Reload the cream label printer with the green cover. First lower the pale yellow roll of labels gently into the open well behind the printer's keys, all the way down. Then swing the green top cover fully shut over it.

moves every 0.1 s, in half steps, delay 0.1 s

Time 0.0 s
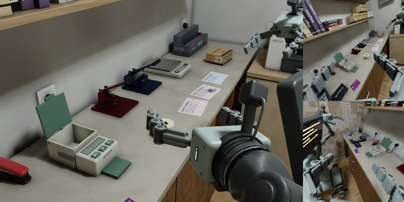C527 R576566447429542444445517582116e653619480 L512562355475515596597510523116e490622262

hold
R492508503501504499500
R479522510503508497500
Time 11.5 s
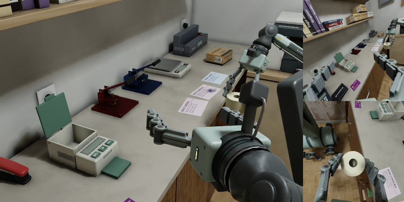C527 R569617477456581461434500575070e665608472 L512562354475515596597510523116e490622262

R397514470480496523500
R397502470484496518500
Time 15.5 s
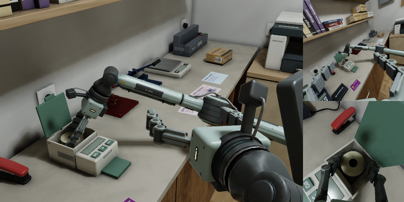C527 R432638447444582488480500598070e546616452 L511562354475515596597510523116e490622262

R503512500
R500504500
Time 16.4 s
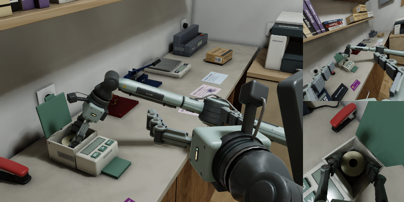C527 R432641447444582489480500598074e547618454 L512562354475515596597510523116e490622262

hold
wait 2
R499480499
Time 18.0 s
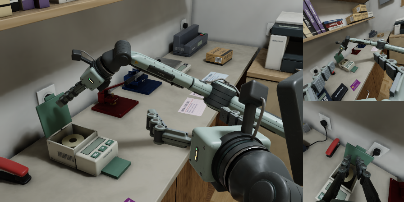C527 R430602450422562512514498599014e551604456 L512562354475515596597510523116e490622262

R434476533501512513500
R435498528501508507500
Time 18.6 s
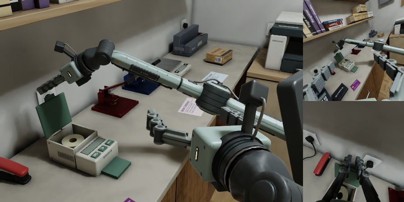C527 R413598457418553521525500597014e542599441 L512562355475515596597510523116e490622262

hold
R500500500
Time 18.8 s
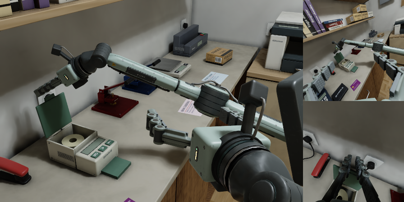C527 R411600458418553521525500597014e540599438 L511562354475515596597510523116e490622262

hold
hold
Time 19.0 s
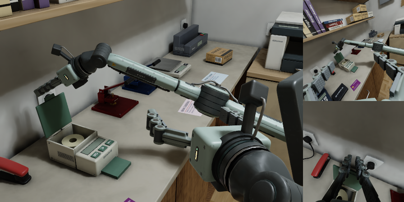C527 R411600458418553521525500597014e540599438 L512562354475515596597510523116e490622262

hold
R517506491500500497500
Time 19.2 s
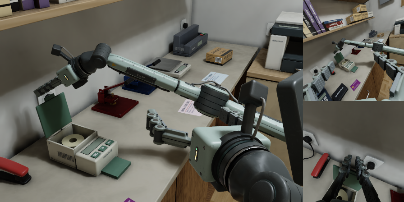C527 R411600458418553521525500597014e540599438 L512562354475515596597510523116e490622262

R538514482499500496500
R557514474497500492500
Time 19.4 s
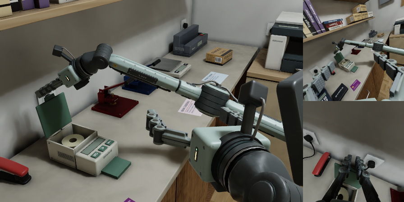C527 R414601456419554521525500597014e541600441 L511562354475515596597510523116e490622262

R569516467497500486500
R572532465497500483500
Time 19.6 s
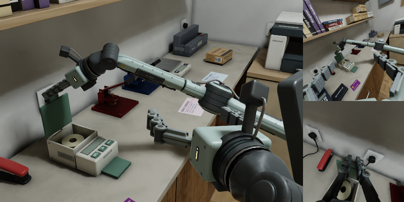C527 R421601452420556521525500597014e545602448 L512562354475515596597510523116e490622262

R569540467496500484500
R566542470496498484500
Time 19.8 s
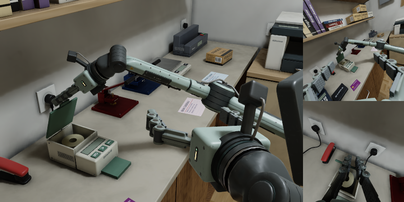C527 R429605449423561520525499597014e549604454 L511563355476515596597510523116e490622262

R561550476494498483500
R548560480494500483500
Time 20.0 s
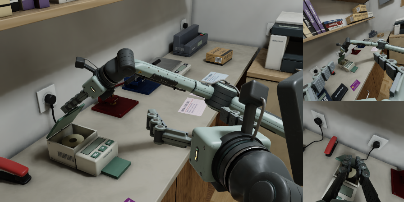C527 R436609445426565519525499597014e552606458 L512562354475515596597510523116e490622262

R537562483496500484500
R525556486496500484500e503524506
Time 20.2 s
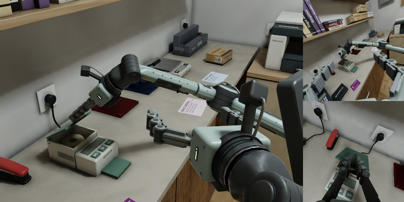C527 R441616443430569518525500597014e554609461 L512562355475515596597510523116e490622262

R516546493496500487500e497522500
R507534496497500492500
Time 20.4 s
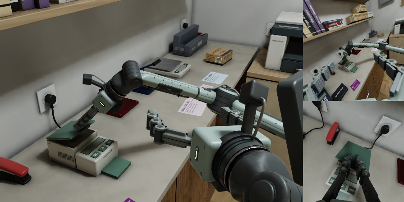C527 R443622442434573517525500597014e555612462 L512562355475515596597510523116e490622262

R504528499499500493500
R501524499500500494500
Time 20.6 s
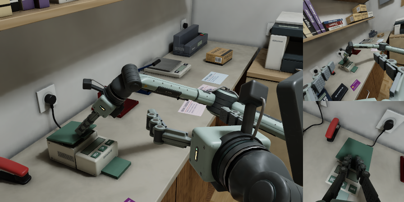C527 R444625442436575516525500597014e555614462 L512562355475515596597510523116e490622262

R501524499
R500526500499500499500
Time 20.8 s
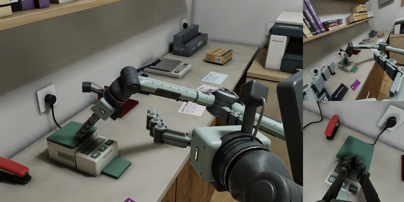C527 R444627442437576516525500597014e555614462 L512562354475515596597510523116e490622262

R500530500
R500530500
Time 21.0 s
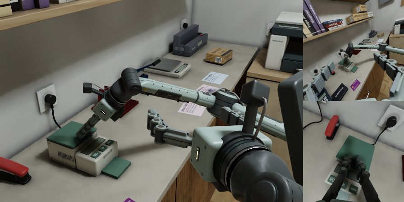C527 R444628442436575516525500597014e555615462 L512562354475515596597510523116e490622262

hold
hold
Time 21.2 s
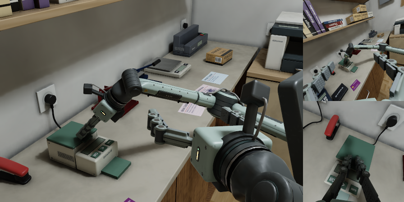C527 R444628442436575516525500597014e555616463 L512562354475515596597510523116e490622262

R500508500500500494507
R501490499500500494529
R513462496499500496500
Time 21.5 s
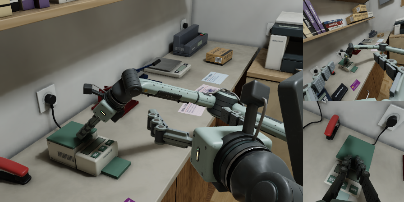C527 R444628442436575516525500597014e555615462 L512562354475515596597510523116e490622262

R527436493499500499540
R548434489500500500540
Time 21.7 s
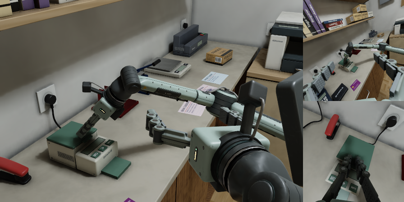C527 R445625441438577516525500597014e555613462 L511563355475515596597510523116e490622262

R562448486500500500540
R565456486500500500540
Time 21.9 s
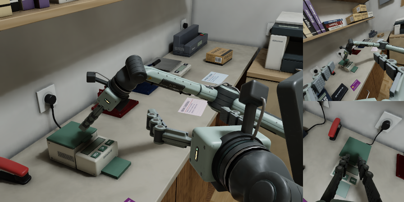C527 R450617440438576516525500597033e556610463 L512562354475515596597510523116e490622262

R559462486499500499540
R545470489499500499540
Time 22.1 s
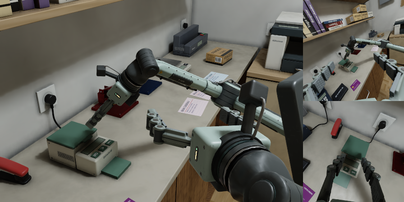C527 R457613438437576516525500597061e560608466 L512562355475515596597510523116e490622262

R530480493501500499540
R514490494501500499527
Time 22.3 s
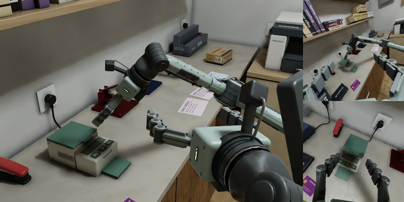C527 R463609437437576516525500597089e562606467 L512562354475515596597510523116e490622262

R504498499
hold
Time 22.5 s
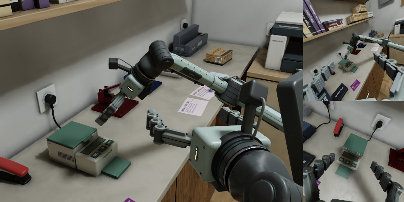C527 R465608436438576516525499597115e562606467 L512562354475515596597510523116e490622262

hold
R500500500
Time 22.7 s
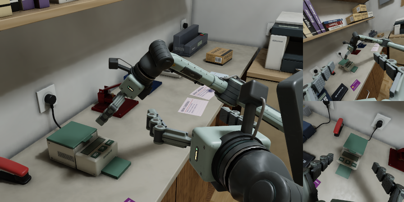C527 R465608436438577516525500597116e562605467 L512562355475515596597510523116e490622262

hold
hold
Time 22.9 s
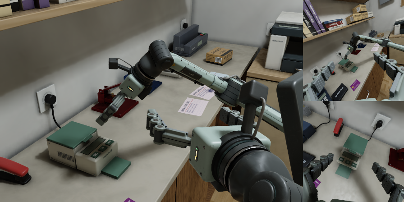C527 R465608436438577516525500597116e562605467 L512562355475515596597510523116e490622262

hold
hold
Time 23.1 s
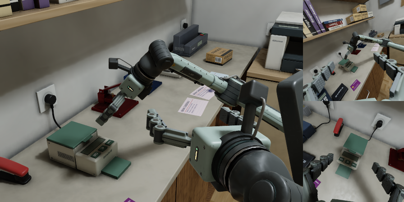C527 R465608436438577516525500597116e562605467 L512562355475515596597510523116e490622262

hold
hold
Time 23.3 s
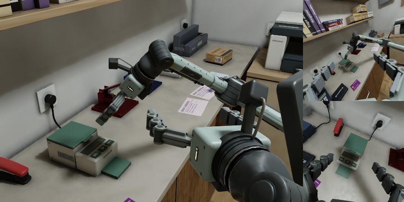C527 R465608436438577516525500597116e562605467 L512562354475515596597510523116e490622262

hold
hold
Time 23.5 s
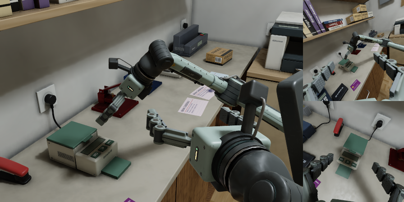C527 R465608436438577516525500597116e562605467 L512562354475515596597510523116e490622262

done
